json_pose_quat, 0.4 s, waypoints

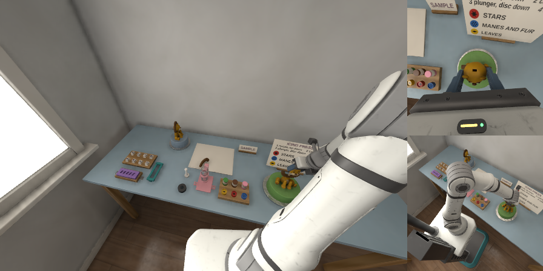R 415 -292 210, 36 2 -93, -2 -100 -3, 50. Base. Camera 8 153 778, 75 2 -66, 3 -100 0
{"arm": {"position": [0.415, -0.292, 0.210], "rotation": [0.012, -0.983, 0.011, -0.183], "gripper": 0.050}, "base": [0.000, 0.000, 0.000]}

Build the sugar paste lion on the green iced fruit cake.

{"arm": {"position": [0.416, -0.291, 0.188], "rotation": [0.012, -0.983, 0.011, -0.184], "gripper": 0.045}}
